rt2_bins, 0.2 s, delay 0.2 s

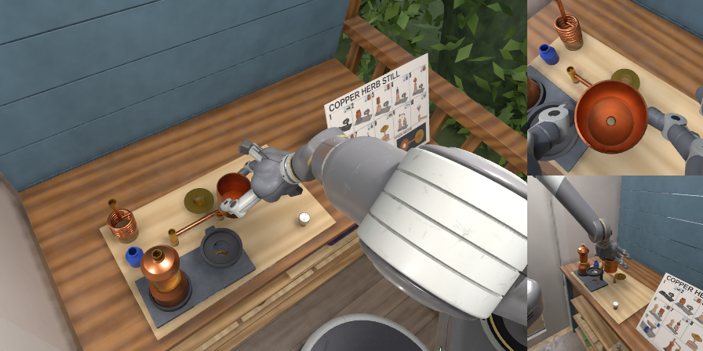R 612 -128 215, 64 -1 -77, 1 -100 2, 74, tips 0 -53 176, 30 97 176, 0 43 178, -30 95 176. Base. Camera 424 313 940, 16 -56 -81, -92 -38 7

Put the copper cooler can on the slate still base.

0 123 155 125 129 128 138 157 128 128 128 128 128 128 128 128 128 128 128 128 128 128 128
